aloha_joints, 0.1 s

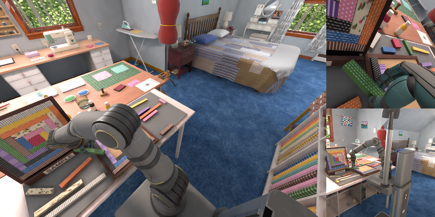R joints -12 27 16 100 -38 55 100, 485 140 75, -14 18 -97, 60 -76 -23, 18, tips 13 24 104, 19 55 105, 6 55 105. Torso joints 553. Base. Camera -4 100 669, 49 -52 -69, -73 -69 0
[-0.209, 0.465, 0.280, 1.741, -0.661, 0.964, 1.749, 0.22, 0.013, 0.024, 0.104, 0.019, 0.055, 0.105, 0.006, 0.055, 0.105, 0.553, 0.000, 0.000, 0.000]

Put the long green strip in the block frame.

[-0.155, 0.444, 0.254, 1.764, -0.573, 0.990, 1.801, 0.04, 0.014, 0.034, 0.102, 0.019, 0.050, 0.104, 0.005, 0.049, 0.103, 0.553, 0.000, 0.000, 0.000]
